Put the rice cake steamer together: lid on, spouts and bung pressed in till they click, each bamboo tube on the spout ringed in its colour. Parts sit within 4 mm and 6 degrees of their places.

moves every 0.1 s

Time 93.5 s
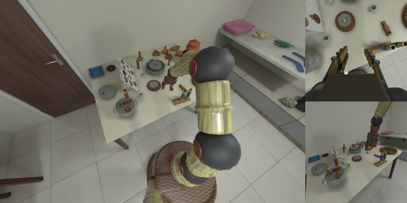C558 R533688410496593536600501509058e544551310

R555512508500511499500
R554513507500510500500
R554514507501509500500
R554515507501509499500
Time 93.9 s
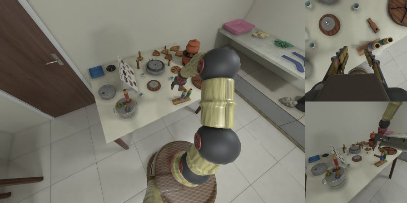C558 R556694414501594535600501494058e552555315

R553517507500509499500
R548517507500508499500
R541516505500507499500
R527513503501505499500
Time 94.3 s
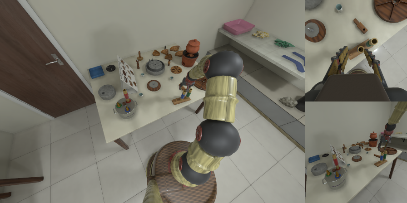C558 R579703417506594535598501481058e561562321

R514509501
R504504499
hold
hold
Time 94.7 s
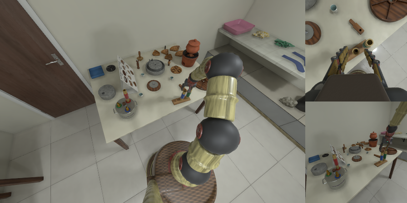C558 R583706418507593535598500479058e563564323

hold
R499499499
R498499499
hold
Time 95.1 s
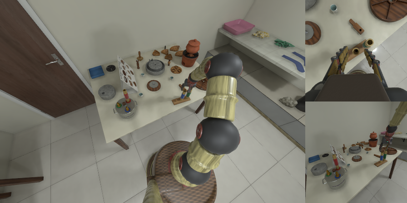C558 R583706418507593535598500479058e563564323

hold
hold
R499508499500500500492
R500519499
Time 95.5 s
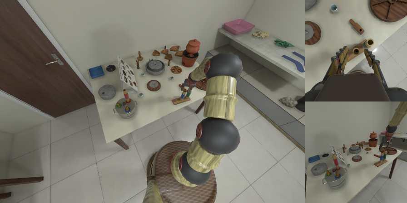C558 R582707418507593535598500479058e563565324

R500527499
R500525500
R499520499
R499514498
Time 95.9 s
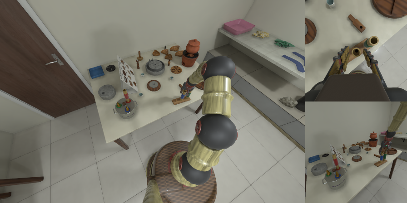C558 R582718418507593535598500479050e564571328

R500507498
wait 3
R499498499500500500460
R499498499500500500460
R499498499500500500460
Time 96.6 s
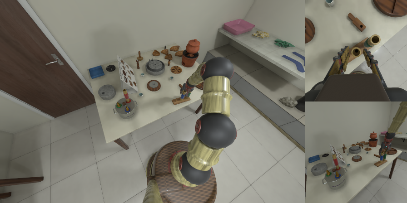C558 R582720418507593535598500479050e564573329

hold
hold
R500498498500500500460
R500498498500500500460
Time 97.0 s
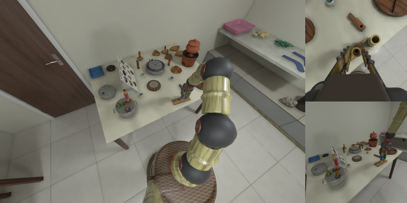C558 R582720418507593535598500479033e564573329

hold
hold
hold
hold
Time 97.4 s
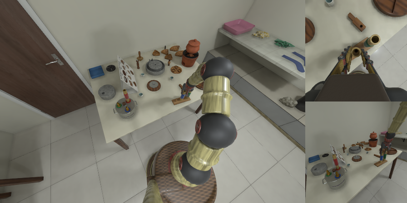C558 R582720418507593535598500479031e564573329

hold
R500497499
R499487499
R499475499
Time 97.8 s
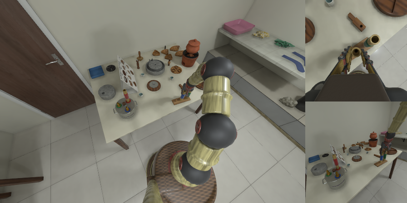C558 R582719417507593535598500479030e564572328

R497462499
R493456496
R483454494500498500500
R472457490500495500500
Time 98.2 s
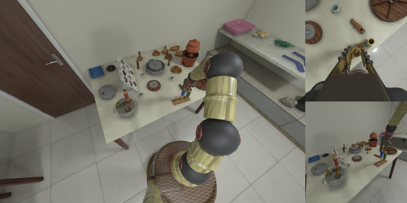C558 R581704417507593535598500479030e560561320

R462464487500494500500
R456469485499493500500
R452475484499492500500
R450478484500491501500
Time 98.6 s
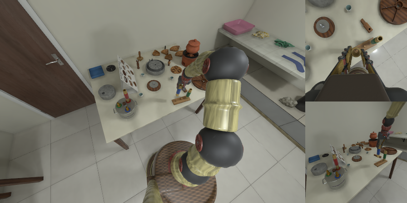C558 R562689411504593536599499490030e553552311

R449481483500491501500
R449483482500491501500
R449486482499490501500
R448488482499490501500
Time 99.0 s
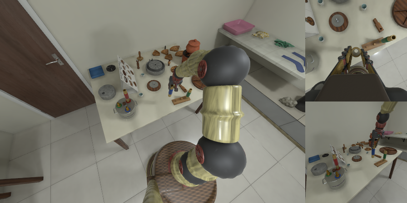C558 R541683404499593536600500503030e545546302

R448488483500489500500
R448489482500489500500
R448490482500489501500
R448491482500489501500
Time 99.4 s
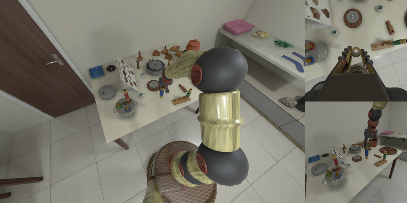C558 R519678397494593536598499518030e539543296

R448492482500489501500
R448493482500489501500
R448493482499489501500
R447493482499489501500
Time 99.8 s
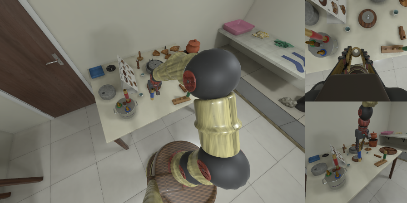C558 R500676391490593535595499531030e533542292

R447494482500489501500
R448495481500488501500
R448495481500488501500
R448495482500489501500
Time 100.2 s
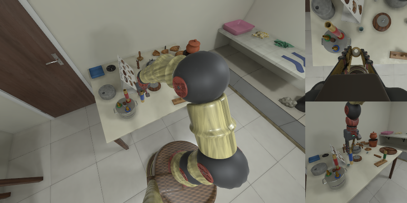C558 R478674384484593532589499546030e526542290

R448496482500490501500
R448496482499490501500
R450497482499490501500
R454498484500491501500
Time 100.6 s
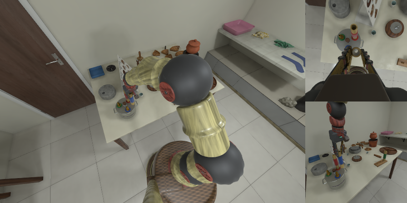C558 R454673376480594529580499559030e519543290

R463500486500492501500
R473501489500494502500
R486505493
R495508497500499501500
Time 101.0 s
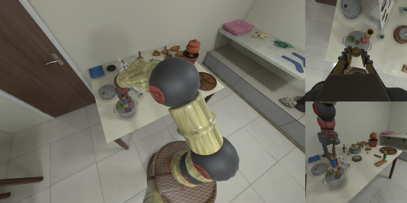C558 R442674371476593527575500566030e514545290

R500506499
hold
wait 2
R501498499
hold
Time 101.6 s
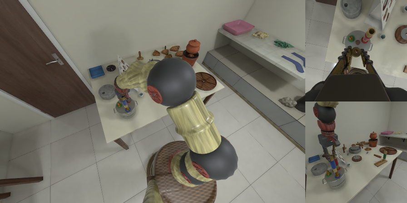C558 R442676371476593527575500566030e513546291

R502498499
R503498499
hold
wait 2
R501499499
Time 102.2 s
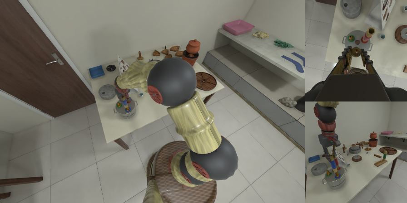C558 R442676371476593527575500566030e513546291

R502501499501500499500
R503502499
R503503499
R502504499
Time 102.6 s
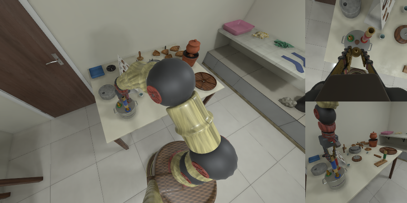C558 R442678371477593528575499566030e513546291

R502504499
R501504499
R501503499
R501503498
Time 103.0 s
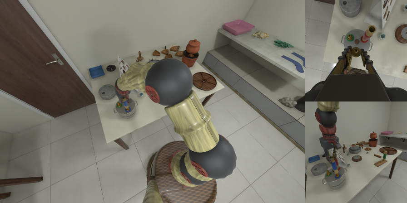C558 R442681371477593527575499566030e512547292

R502503498
R503505497
R503507497
R503510497
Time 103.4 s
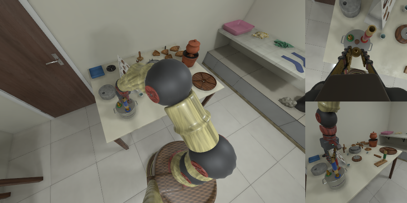C558 R442681372477593528575499566030e511548293

R502512498
R502514498
R502515497
R503515497
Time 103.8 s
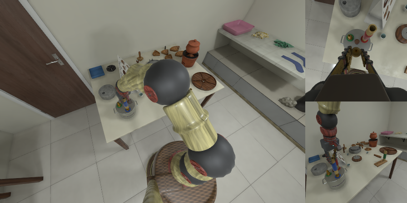C558 R442683372477593528575499566030e510549294

R503514497
R503514497
R502515497
R502515497
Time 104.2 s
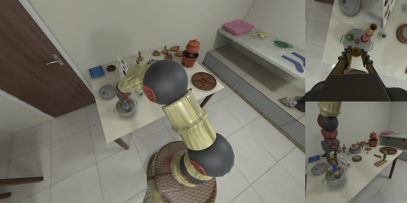C558 R442685372477593528575499566030e509550295

R502515497
R503514497
R503514497
R503514497
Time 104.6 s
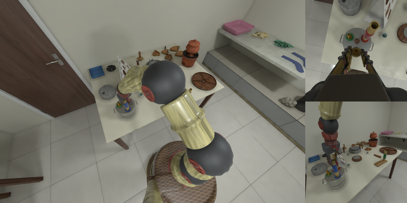C558 R442688372477593528575499566030e509551296

R502514497
R502514497
R503515497
R503518496
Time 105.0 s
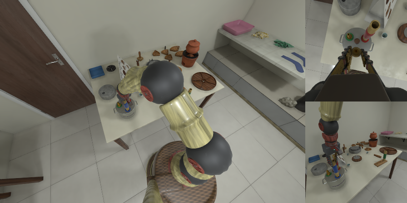C557 R441689372477593529575499566030e507552297

R503520496
R501498499500500500500
hold
R501498500
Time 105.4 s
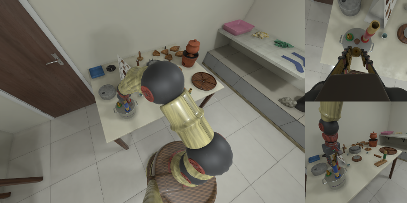C558 R442689372477593529575498566030e508551296

hold
hold
hold
R501498499500500500514
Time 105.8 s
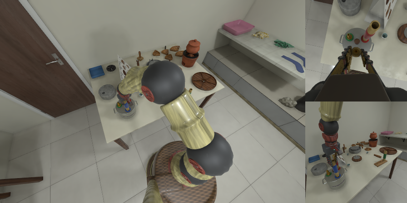C558 R442689372476593529575499566030e509551295

hold
hold
hold
hold
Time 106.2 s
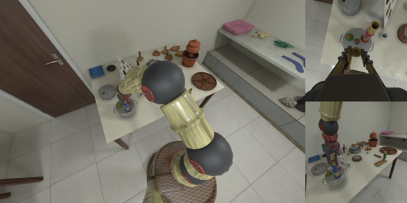C558 R442689372477593529575499566032e509551295

hold
hold
hold
hold
hold
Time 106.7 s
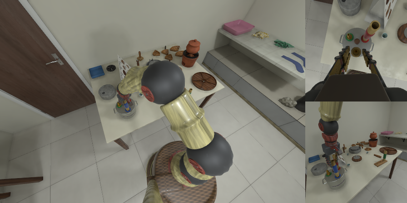C558 R442689372477593529575499566044e509551295

R502487499500500500514
R502476499
R501469499
R504472499
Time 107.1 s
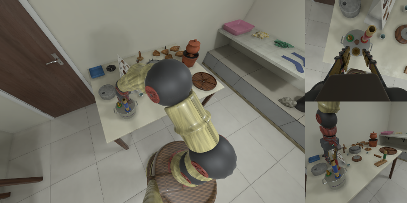C558 R442680371477593529575499566047e512548292

R512479503500502500500
R524490507500504500500
R537496512500507500500
R547498515500509500500
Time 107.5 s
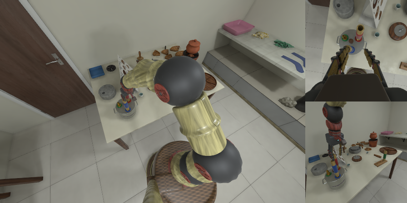C558 R454676376479593530580499560058e517544291

R553499516500510500500
R554501516500510500500
R554502516500510500500
R554503517500511499500
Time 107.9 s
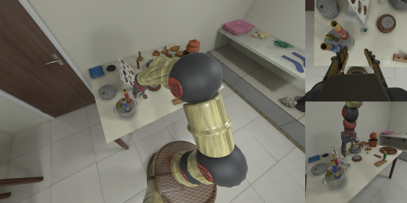C558 R475677383482593533588500548058e525543291

R554503517500511499500
R554504516500511499500
R554504517501511500500
R554505517501511500500
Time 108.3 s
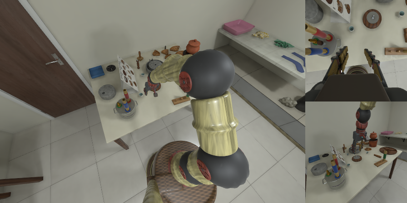C558 R495679389487593535594500535058e532543294

R554506516500511499500
R554507516500511499500
R553507517500511499500
R553508517500511499500
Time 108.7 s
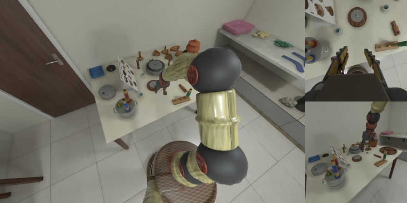C558 R519683398493593536598500519058e538545298

R554508517501511499500
R554509516501511500500
R553508516500510500500
R553508517500510499500
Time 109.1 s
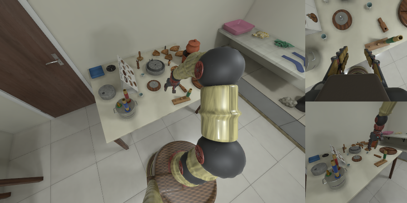C558 R541687405498593536600501504058e544548304

R553510517500510499500
R553511517501510499500
R553511516501509500500
R552512515500509500500
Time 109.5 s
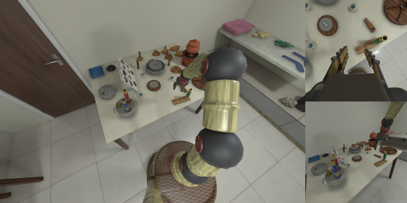C558 R563692412503593536600501490058e553553311

R552512516500509499500
R552513516501508499500
R551514516501508499500
R550514516501508499500
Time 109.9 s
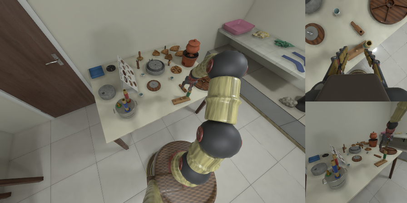C558 R582698418507593536598501480058e562560319

R545514515500507499500
R539514513500506499500
R525512508501504499500
R513509503501502499500
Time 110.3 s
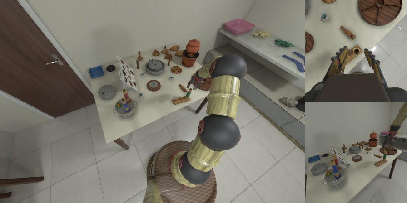C558 R598704423510593535596500472058e569567325

R503503500
R499500499
hold
hold
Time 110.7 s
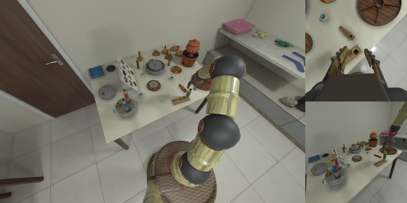C558 R599706424511593535596500471058e570568326

hold
hold
hold
R498497499
hold
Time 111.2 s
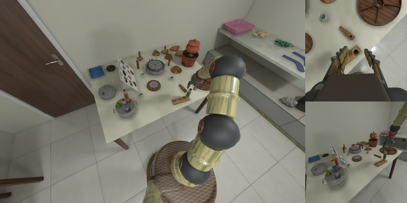C558 R599706424511593535596500471058e570568326

R498498499
hold
hold
R499508498500500500492
R499518498
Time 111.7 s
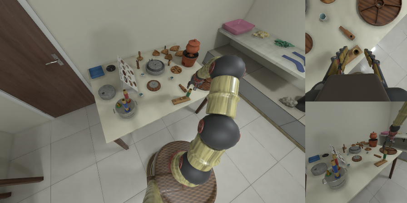C558 R599707424511593535596500471058e570569327

R498526498
R499526499
R499522498
R499514498
